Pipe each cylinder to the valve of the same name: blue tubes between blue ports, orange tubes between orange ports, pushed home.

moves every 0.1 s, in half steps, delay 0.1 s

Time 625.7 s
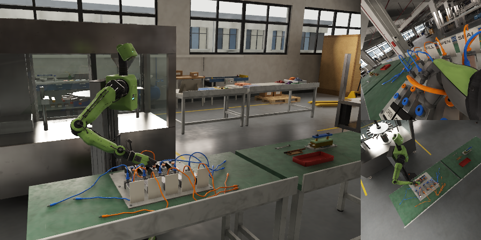C515 R466677666567545559566500425000t518536607i519557609m507543569r490541561e355622664

Rt505530476m500500497r500501497
hold
Ri507471475m500500497r500501497
hold
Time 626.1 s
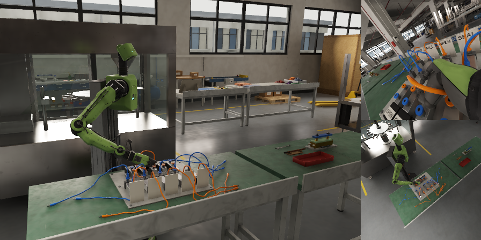C515 R466677666567545559566500425000t518536607i519557609m507543566r490542558e355622664

R502500501500500500500
R502502501m500501498r500501499
R502504501500502500500
R500508500500504500500
R500512500
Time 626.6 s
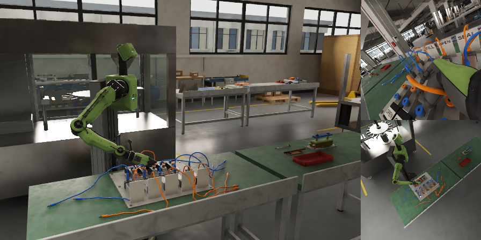C515 R467677666567545559566500425000t518536607i519557609m507544563r490543556e355623664

R500516500499506502500
R502516501
R503514503500504500500
R503512503
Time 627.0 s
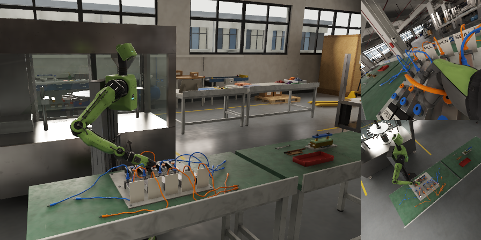C515 R466679665569545557564500423000t520536607i519556607m507544563r490543556e354625667

Ri507472479
Rt502522484i505480486m500501500
Rt502523484
Rt502524483i505479485
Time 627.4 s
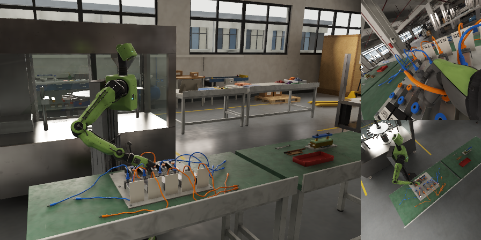C515 R466681665569545556563500422000t520541603i520550604m507545563r490543556e354626668

Rt502524482i505479484
hold
Ri505478483
R504500502
hold
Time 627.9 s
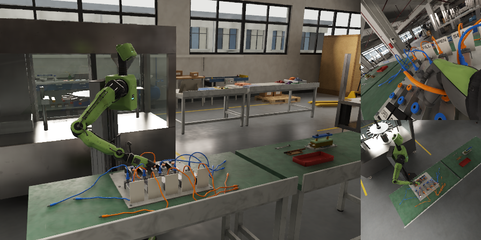C515 R466681665569545556563500422000t520541604i520549604m507545563r490543556e354626668

Rt502525480
Rt503526480i506478482
hold
R502500501
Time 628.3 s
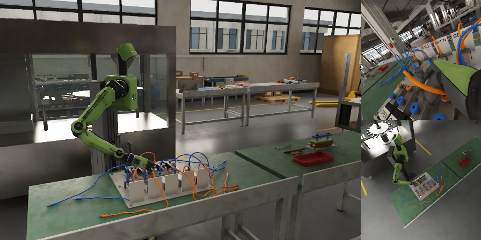C515 R465681665569545556563500422000t520541604i520549605m507545563r490543556e354626668

hold
Rt503526479i506477481
hold
hold
R502500501
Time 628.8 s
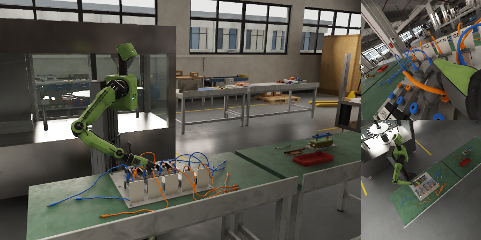C515 R466681664569545556563500422000t520542605i520549605m507545563r490543556e354626667

hold
Rt503526479
hold
Rt503525480i506478481
Rt501515490i503489491m500499503r500499502
Rt498493500i499510501m500497506r500499505
Rt497481502i497522502m500499509r500500507
Rt497481503i497521503r500499506
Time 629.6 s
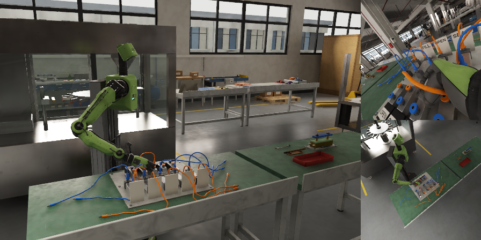C515 R466681664569545556563500422000t518535605i519559606m507543569r490542561e354626667

Rt498485502m500501504r500499505
Rt499494500m500500503
hold
hold
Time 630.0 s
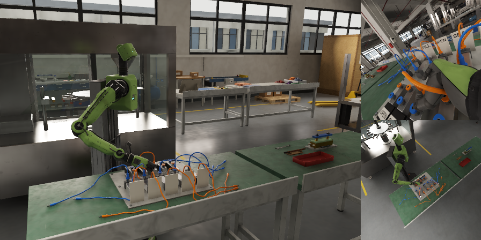C515 R466681664569545556563500422022t516521607i517572608m507543574r490541566e354626667

hold
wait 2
Rt501505500i501495500
hold
Ri501495500
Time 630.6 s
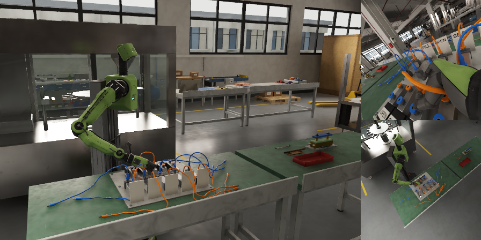C515 R466681664569545556563500422016t517524607i517568608m507543574r490541566e354626667

Rt500502500i500495500
Rt500502500i500496500
Rt500502500
Rt500503500
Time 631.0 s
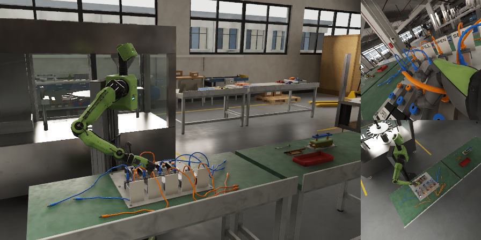C515 R466681664569545556563500422012t517527607i518564608m507543574r490541566e354626667

Rt500502500
Rt501506497i502493497m500500498r500500499
Rt500501500i500499500m499500500r500499500
R501496503
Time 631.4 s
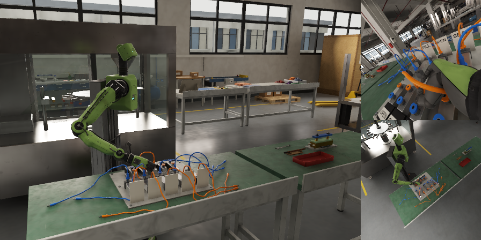C515 R466681664569545556563500422004t518532605i519560606m506543573r490541565e354626667

R507486510500498500500t500499501m500500501r500500501
R511476516500496500500
R509474515500494500500i500501500
R506480511
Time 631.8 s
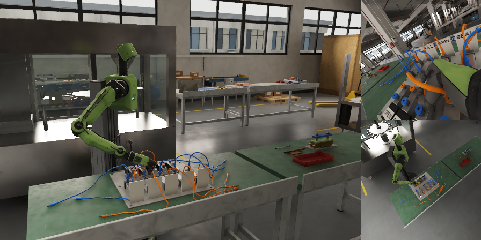C515 R467677667567545558565500424007t517531606i518563608m506543574r490540566e354624665

R502490505500498500500
hold
R500500500
hold
R501500498t500505500i500495500
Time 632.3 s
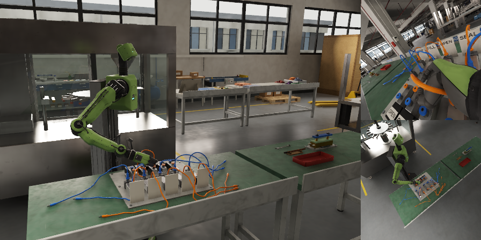C515 R467676668567545559566500425007t517531606i518563608m506543574r490540566e354623664

R499502493
R496504489500498500500i501495500
Ri501495500
R499502497t500496500i501495500
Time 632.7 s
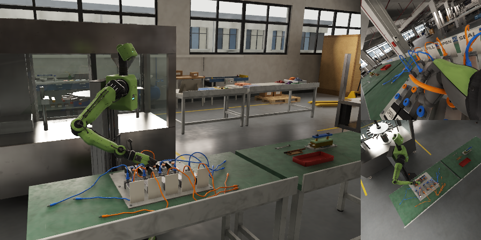C515 R467676666566545560567500426000t518536606i519557608m506543574r490540566e355622664

Ri500495500
Rt500506497i501493496m500500499r500500499
Rt502519490i503485489m500500497r500500497
Rt504529481i506478480
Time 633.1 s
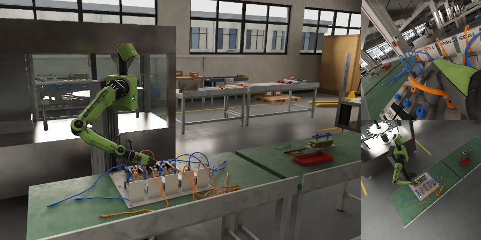C515 R467676666566545560567500425000t518534606i519554608m506543573r490540565e355622663

Rt504530478i506475477m500500497r500500497
Rm500500497r500500497
Rt504530477i506474476m500500497r500500497
R501506498500502500500t504530476i507473475m500500497r500500497
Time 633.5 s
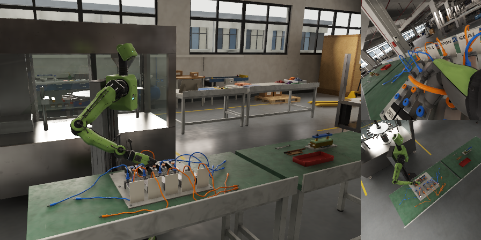C515 R467676666566545560567500425000t518536607i519554609m507544569r490541561e355622663

R501510498500504500500m500500497r500501497
R499514497499506502500
R497518497499506502500i507472475m500500497r500501497
R495520496
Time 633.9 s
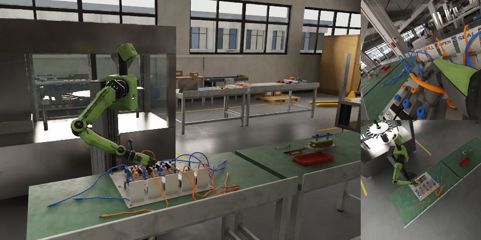C515 R468677666568545558565499424000t519539606i519554608m507544566r490542558e355624666

R492522494501506503500
Rt504527478i507472476m500501498r500501499
hold
hold
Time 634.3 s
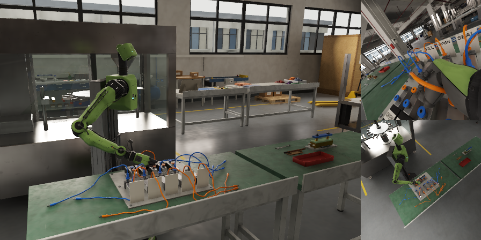C515 R468677667569544557564499423000t519539605i519555607m507545563r490543556e355625667

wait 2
R491520491500502504500
R486522492
R483524490500500504500
R482526487
hold
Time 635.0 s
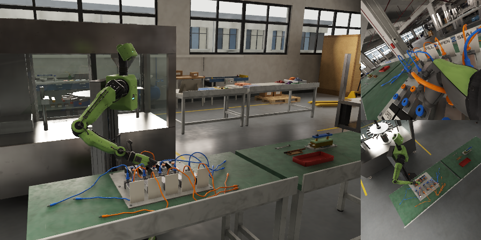C515 R467678666569544558565499424000t519539605i519555607m507545563r490543556e355625666

hold
hold
hold
R486514492506498492500
R485510493509494480500
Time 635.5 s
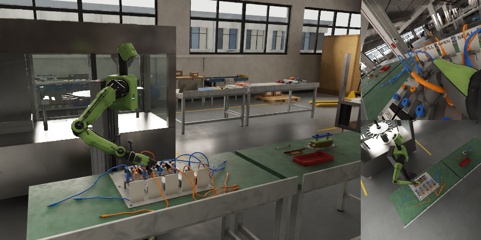C515 R467678666569543558565498424000t519539605i519555608m507545563r490543556e355626667

R489506495507496485500
R495502498
R495500498
R495500498500500500500
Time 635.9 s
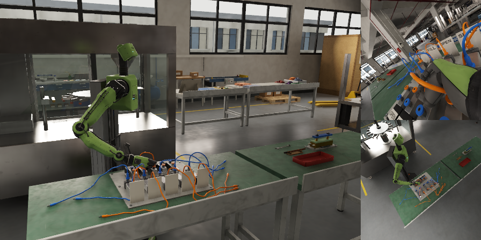C515 R467678666571535561567495426000t519539606i519555608m507545563r490543556e355628669

hold
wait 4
R498500499500500500500
hold
hold
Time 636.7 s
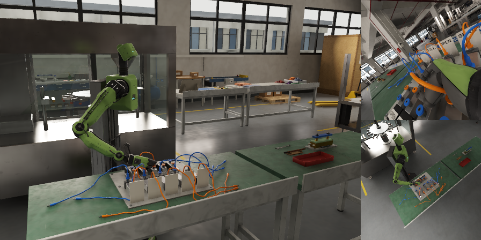C515 R467678666571535562567495426000t518539606i519555608m507545563r490543556e355628669

hold
Rt504526479i507473477
Rt502516490i504483487m500499504r500499503
Rt499499498i500501497m500500507r500499506
Rt499489502i499511499m500499510r500500507
Rt499487502i499512499r500499506
Rt499488503i498510501r500499504
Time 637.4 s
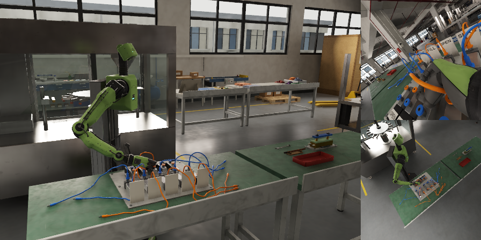C515 R466678666571535562567495426004t518533607i518561607m507543572r490542562e355628669

Rt500497499i500503500m500500502r500498503
hold
R496496498500496500500i500499500r500500501
R483490488502490501500
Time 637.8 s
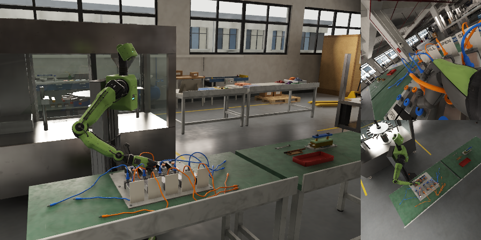C515 R466678666571535562567495426013t517527607i518567607m507543574r490540566e355627668

R473484477505484502500
R468478468509478500500
R465472467508474497500
R463470466509474495500
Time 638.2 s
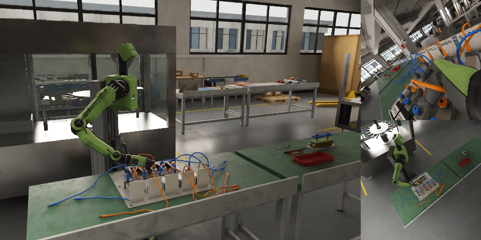C515 R461674662563533570575498434012t518528606i517566608m507543574r490540566e356619660

R459470464510478493500
R455470463510478491500
R455468463510480491500
R456468461508480492500
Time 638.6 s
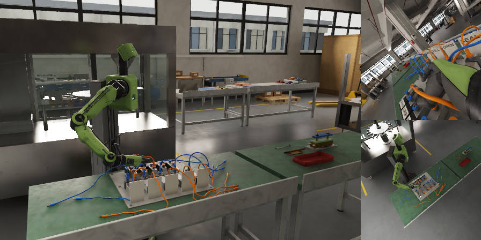C515 R451667654549524584587498450011t518529606i517566608m507543574r490540566e360610652

R458466462508482492500
R464464468508484492500
R469466475507486494500
R472472479504488495500t501495501
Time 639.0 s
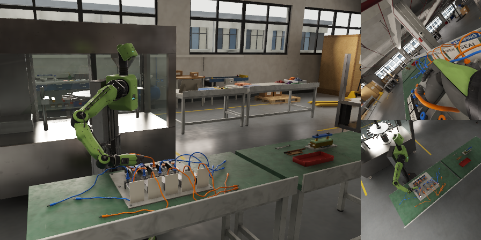C515 R444659648539518590592496461008t516532606i517566608m507543574r490540566e362606648

R475480482503492497500
R480490487t502494501
Rt501498500
Rt500501500
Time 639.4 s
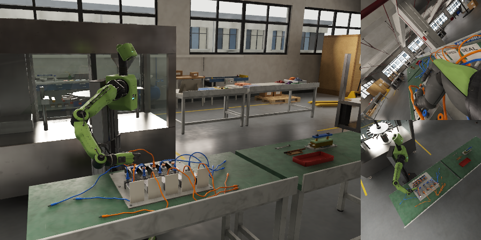C515 R439656644536515592593495465014t517526607i517566608m507543574r490540566e363605647

hold
hold
hold
hold
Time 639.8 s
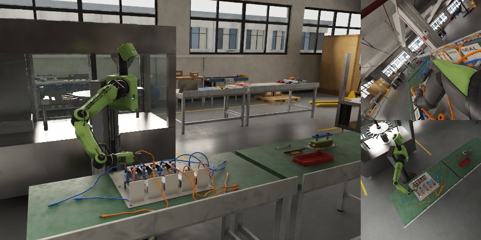C515 R440656645535515592594495465012t517527607i517566608m507543574r490540566e363605647

hold
hold
hold
hold
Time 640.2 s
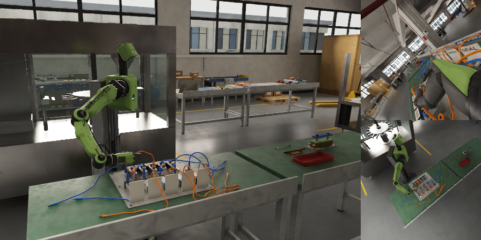C515 R440656645535515592594495465012t517527607i517566608m507543574r490540566e363605647

hold
R491486500504492502500t500502499i500498499
R479470502507482503500t501510496i502490496m500500498r500500498
R466456502512474503500t501504498i501496498m500500499r500500499
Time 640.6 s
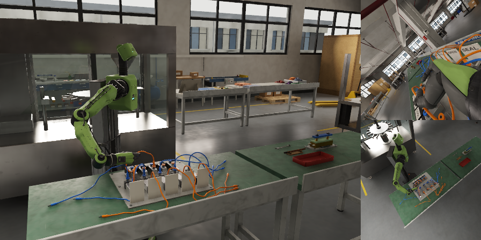C515 R438654645531514594595496469010t517529606i518565607m507543574r490540566e364603646

R457448503515470505500t501511496i502490496m500500497r500500497
R454442499516468507500t500496502i499504503m499500501r500500501
R455440498517466510500
R459434493515466511500
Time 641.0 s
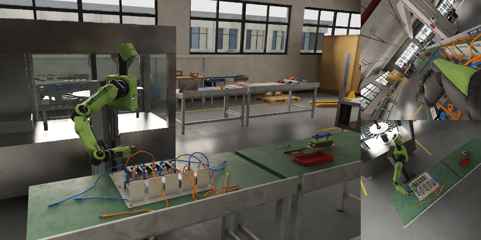C515 R430644645512505599599502488000t518537604i519558605m506543572r490540564e366597643

R467428485511466509500
R489420471503468508500
R514414464492472503500
R537430466482486492500
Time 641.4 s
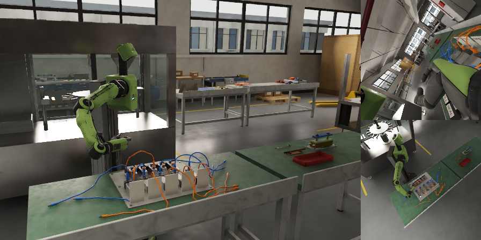C515 R422628641487498599599510513008t518530606i518564608m506543574r490540566e373586638

R552452471475500482500
R556470477473508477500
R555482481474512475500
R554488482476514474500
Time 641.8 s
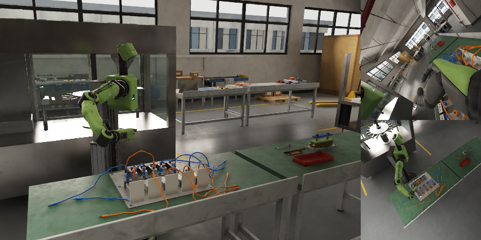C515 R434617634485520597599500515008t518530606i518564608m506543574r490540566e381577635

R555490485477514472500
R554490487477514472500
R555492490479516473500
R555492490480516471500
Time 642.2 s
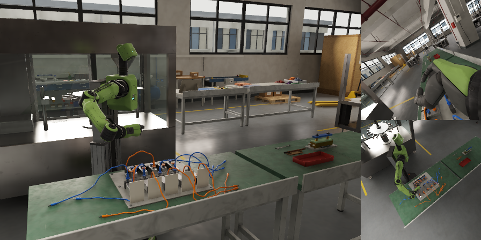C515 R445616630499537593598484507008t518530606i518564608m506543574r490540566e381577635

R553492489480516471500
R552494491479516473500
R554494491479516473500
R554492491481518474500
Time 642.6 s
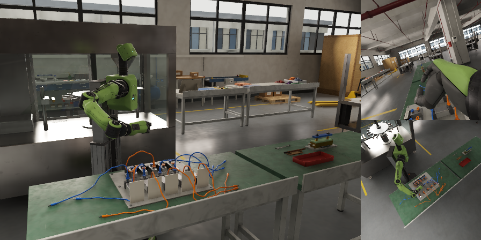C515 R457614628518549585593464500008t518530606i518564608m506543574r490540566e381578635

R555492490481518474500
R555494490479520473500
R555494490481520474500
R548492491482518477500
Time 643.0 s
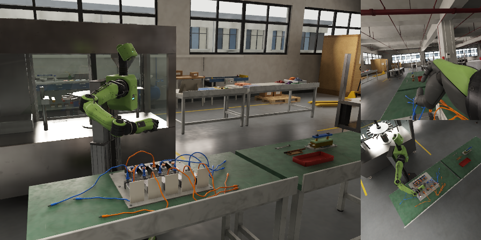C515 R471613625543556571583444495008t518530606i518564608m506543574r490540566e380583636

R543492493484516482500
R534494493489514486500
R521498496493510490500
R512498499
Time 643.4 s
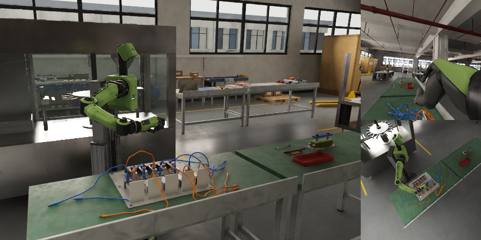C515 R480611623556557560575434493008t518530606i518564608m506543574r490540566e380586636

R504498500498502499500
hold
hold
B500500499
B503500494
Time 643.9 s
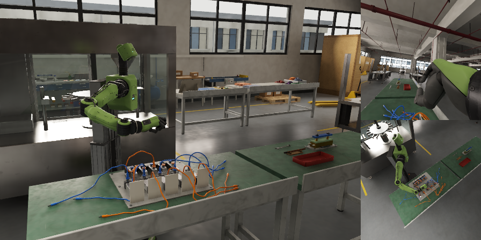C515 R481611623559557558573432492008t518530606i518564608m506543574r490540566e380587636

B508500483
B514500469
R502502496 B519499456
R500502496 B523499445
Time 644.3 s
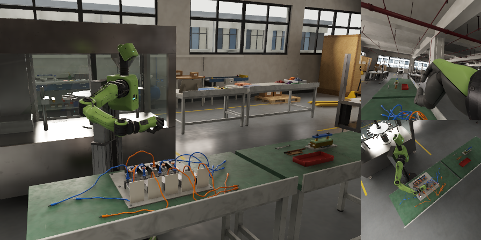C515 R477611616562557554573432488008t518530606i518564608m506543574r490540566e375587636

B527498437
R498500499 B530498430
B532498426
B534497423
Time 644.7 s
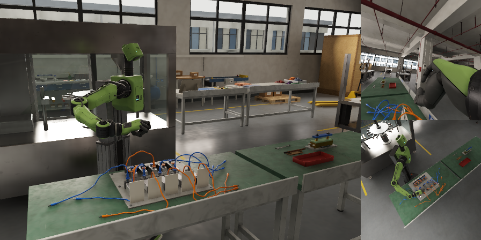C515 R460611601570557543570432476008t518530606i518564608m506543574r490540566e365587637

B535497421
B534497423
B532497428
B530497433
